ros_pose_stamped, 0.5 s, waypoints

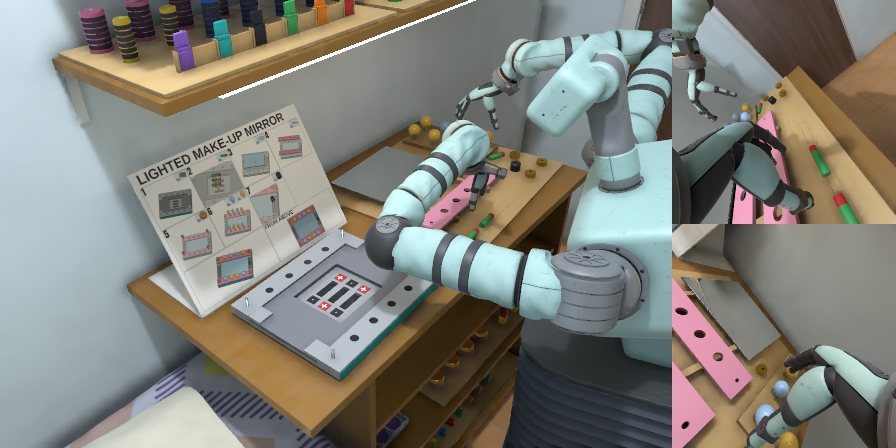R 469 -426 135, 0 0 -100, 100 -8 0, 81, tips 13 -10 103, 18 89 104, 3 90 105. L 388 -160 77, 0 1 -100, 1 100 1, 40, tips 13 -3 105, 13 -73 106, 5 -37 62. Base. Camera 147 934 754, 40 -73 -56, -89 -45 -5
right_pose: {position: {x: 0.4686, y: -0.4256, z: 0.1355}, orientation: {x: -0.736, y: -0.677, z: 0.000, w: 0.001}}
right_gripper: {position: 0.0806}
right_thumb: {thumb_x: 0.0126, thumb_y: -0.0103, thumb_z: 0.1033}
right_index: {index_x: 0.0178, index_y: 0.0890, index_z: 0.1043}
right_middle: {middle_x: 0.0034, middle_y: 0.0896, middle_z: 0.1053}
left_pose: {position: {x: 0.3879, y: -0.1599, z: 0.0774}, orientation: {x: -0.003, y: -1.000, z: -0.005, w: 0.002}}
left_gripper: {position: 0.0396}
left_thumb: {thumb_x: 0.0128, thumb_y: -0.0028, thumb_z: 0.1046}
left_index: {index_x: 0.0128, index_y: -0.0734, index_z: 0.1056}
left_middle: {middle_x: 0.0051, middle_y: -0.0366, middle_z: 0.0620}
base: {forward: 0.0000, left: 0.0000, turn_left: 0.000}

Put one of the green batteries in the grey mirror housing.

right_pose: {position: {x: 0.4678, y: -0.4262, z: 0.1347}, orientation: {x: -0.736, y: -0.677, z: 0.000, w: 0.002}}
left_pose: {position: {x: 0.3680, y: -0.1749, z: 0.0569}, orientation: {x: -0.098, y: -0.995, z: -0.003, w: 0.002}}
left_gripper: {position: 0.0420}
left_thumb: {thumb_x: 0.0128, thumb_y: -0.0018, thumb_z: 0.1046}
left_index: {index_x: 0.0128, index_y: -0.0764, index_z: 0.1056}
left_middle: {middle_x: 0.0051, middle_y: -0.0366, middle_z: 0.0630}
